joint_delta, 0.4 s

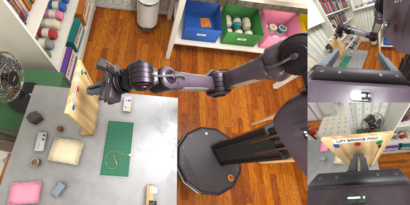R joints 11 16 13 109 5 -73 13, 602 -442 318, 69 -37 -62, -47 -88 0, 7. L joints -19 62 44 136 -66 55 -140, 309 163 484, -3 -97 -25, -94 11 -33, 110. Torso joints 865. Base. Camera 564 -140 882, -23 -30 -93, -91 41 9

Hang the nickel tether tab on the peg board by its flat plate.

R506500500491498504499493 L500500501500500500500500 B500500500
